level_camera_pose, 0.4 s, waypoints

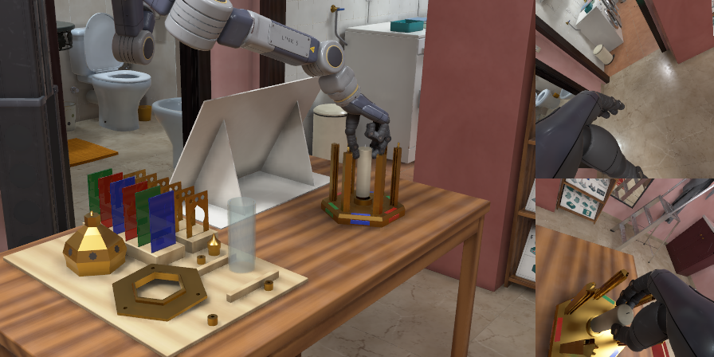R 213 414 1369, 0 100 0, 94 0 33, 22, tips 15 27 124, 24 65 125, 6 65 125, -10 42 56, -22 42 51. L -222 222 2056, 0 100 0, -45 0 -89, 96, tips 15 12 123, 21 -106 124, 4 -106 125, -13 -107 122, -28 -104 102. Base. Camera 553, 0 33 94, 100 -1 0
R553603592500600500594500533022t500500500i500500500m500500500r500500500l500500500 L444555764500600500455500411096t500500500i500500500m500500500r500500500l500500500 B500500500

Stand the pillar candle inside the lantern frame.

R554604592500600500594500534008t502517495i499492498m500493497l501500500 L444555764499600501454501411096
